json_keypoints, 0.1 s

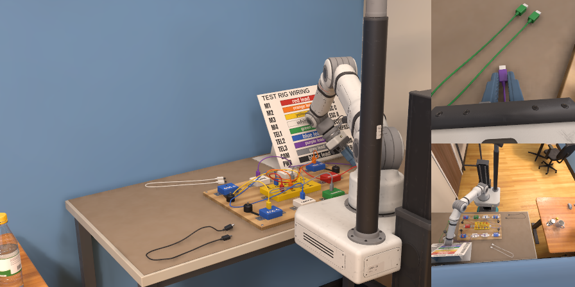R 559 -350 838, -56 -39 -73, -57 82 0, 14. Base. Camera -1082 1056 1576, 85 -43 -29, -46 -89 -3
{"arm": {"points": [625.7, -303.5, 925.7, 568.7, -364.2, 837.6, 549.1, -335.9, 837.6]}, "base": [0.0, 0.0, 0.000]}

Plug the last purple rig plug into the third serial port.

{"arm": {"points": [625.9, -304.6, 924.8, 565.2, -359.4, 836.4, 553.8, -343.0, 836.3]}, "base": [0.1, 0.0, 0.000]}
